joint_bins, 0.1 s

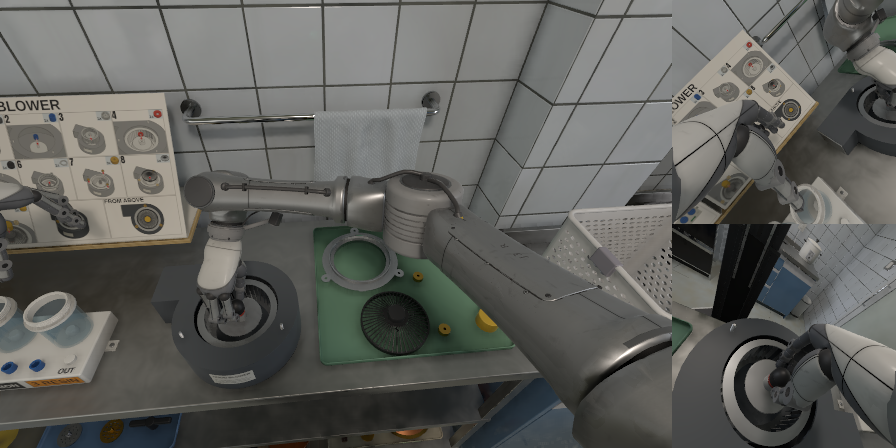R joints 78 6 -72 70 112 -85 -89, 508 165 101, 0 1 -100, -96 30 1, 29, tips 15 27 134, 26 72 136, 6 73 136, -11 44 71. L joints 32 107 -40 129 82 -39 26, 533 440 277, 0 0 -100, -94 34 0, 104, tips 9 10 133, 25 -112 135, 6 -113 135, -11 -113 131. Torso joints 749. Base. Camera 138 -4 662, 72 -7 -69, -9 -100 0

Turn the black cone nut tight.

128 127 128 127 128 126 124 54 128 128 129 128 126 128 128 126 128 128 128 128 128 128 128 128 128 128 128 255 128 128 128 128 128 128 128 128 128 128 128 128 128 128 128 128
